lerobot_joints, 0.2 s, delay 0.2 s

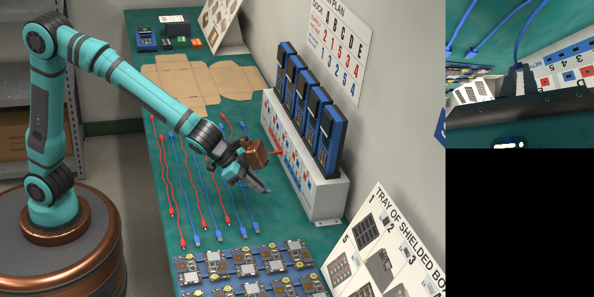R joints 37 6 110 33 18 -36, 709 -443 78, 69 -31 -66, 45 89 6, 14. Base. Camera 305 -1656 1098, 19 80 -57, 98 -21 3
{"j1.pos": 37.1, "j2.pos": 5.8, "j3.pos": 110.2, "j4.pos": 32.9, "j5.pos": 18.4, "j6.pos": -35.6, "grip.pos": 13, "forward.pos": 0.0, "left.pos": 0.0, "turn_left.pos": 0.0}

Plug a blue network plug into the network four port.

{"j1.pos": 36.7, "j2.pos": 6.5, "j3.pos": 109.0, "j4.pos": 49.2, "j5.pos": 27.8, "j6.pos": -62.9, "grip.pos": 0, "forward.pos": -0.1, "left.pos": 0.0, "turn_left.pos": 0.0}
